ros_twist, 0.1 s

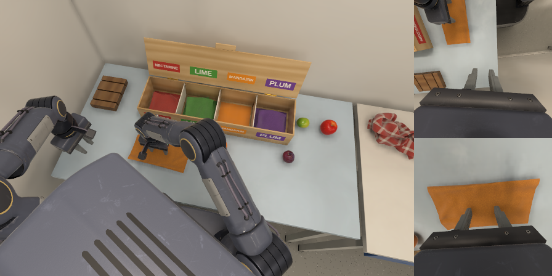R 396 219 32, 0 0 -100, 4 100 0, 52. L 286 402 241, 0 -1 -100, -98 20 0, 26. Base. Camera 37 -58 1003, 42 8 -90, 19 -98 0

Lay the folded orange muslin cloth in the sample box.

right_twist: {linear: {x: -0.001, y: -0.002, z: -0.024}, angular: {x: -0.01, y: 0.01, z: -0.02}}
right_gripper: {position: 0.052}
left_twist: {linear: {x: -0.011, y: -0.001, z: 0.002}, angular: {x: 0.00, y: 0.00, z: 0.00}}
left_gripper: {position: 0.026}
cmd_vel: {linear: {x: 0.000, y: 0.000}, angular: {z: 0.00}}
